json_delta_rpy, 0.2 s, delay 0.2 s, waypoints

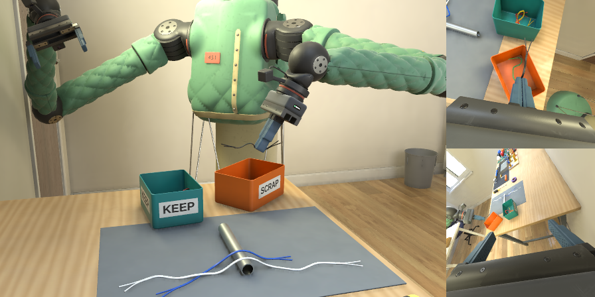R 769 -209 306, 52 65 -55, 58 -74 -33, 110. L 772 318 117, 31 -41 -86, -79 -61 1, 0. Camera 1665 565 352, -91 -34 -25, -35 94 0

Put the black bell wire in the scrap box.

{"right": {"position": {"x": 0.0, "y": 0.2, "z": -0.1}, "rotation": {"roll": 0.0, "pitch": -0.1, "yaw": 0.0}}, "left": {"position": {"x": -1.1, "y": 2.1, "z": -40.5}, "rotation": {"roll": 11.8, "pitch": 8.5, "yaw": 5.2}}}
